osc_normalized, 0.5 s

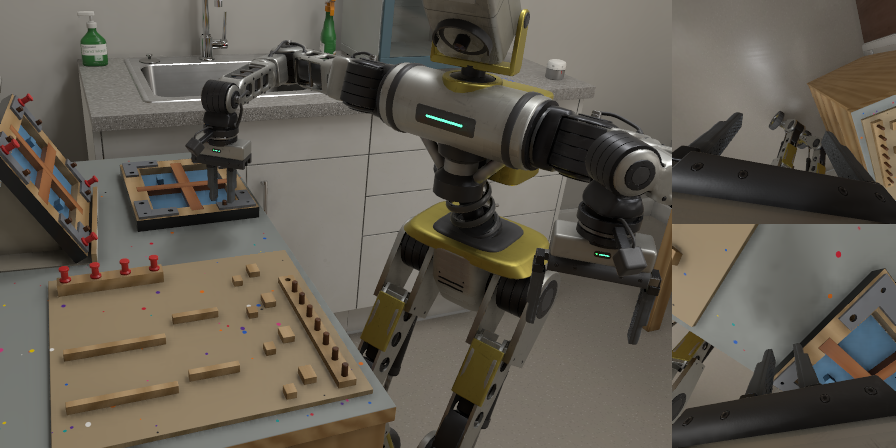R 249 -423 81, -1 -1 -100, 47 -88 1, 26. L 330 370 204, 0 0 -100, 42 -91 0, 110. Base. Camera 1069 597 671, -68 -58 -45, -67 74 6

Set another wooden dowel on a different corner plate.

[0.363, 0.598, 0.000, -0.020, 0.039, 0.494, 0.52, 0.000, 0.000, 0.000, 0.000, 0.000, 0.000, -1.00, 0.000, 0.000, 0.000]
